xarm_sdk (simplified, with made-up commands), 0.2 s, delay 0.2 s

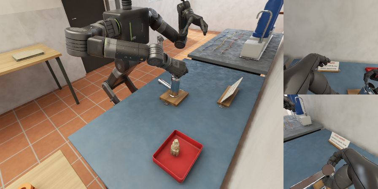R 457 -132 177, -31 51 -80, 86 51 0, 34, tips 16 22 124, 24 71 125, 7 71 125, -10 43 56, -22 42 50. L 421 126 322, 21 -71 -67, -98 -18 -11, 96, tips 15 12 123, 21 -106 124, 4 -106 125, -13 -107 122, -28 -104 102. Base. Camera 762 -755 546, -54 59 -60, 77 64 -7
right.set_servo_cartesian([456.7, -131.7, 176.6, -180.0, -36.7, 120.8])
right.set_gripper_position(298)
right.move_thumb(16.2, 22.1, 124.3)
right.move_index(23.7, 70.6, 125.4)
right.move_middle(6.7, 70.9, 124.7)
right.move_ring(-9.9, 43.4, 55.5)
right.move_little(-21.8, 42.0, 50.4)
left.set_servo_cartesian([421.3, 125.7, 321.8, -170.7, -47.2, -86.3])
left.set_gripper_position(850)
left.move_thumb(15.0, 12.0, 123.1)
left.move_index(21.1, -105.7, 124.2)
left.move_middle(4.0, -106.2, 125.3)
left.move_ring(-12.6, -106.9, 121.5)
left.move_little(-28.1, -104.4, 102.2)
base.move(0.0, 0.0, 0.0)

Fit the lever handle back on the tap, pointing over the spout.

right.set_servo_cartesian([456.4, -131.8, 167.6, -179.9, -36.6, 120.6])
right.set_gripper_position(165)
right.move_thumb(19.2, 57.1, 111.3)
right.move_index(21.3, 51.6, 120.1)
right.move_middle(6.0, 54.4, 118.7)
right.move_ring(-10.1, 43.7, 55.4)
right.move_little(-21.4, 42.0, 50.3)
left.set_servo_cartesian([421.4, 125.7, 321.7, -170.7, -47.2, -86.2])
base.move(-0.1, -0.1, 0.0)
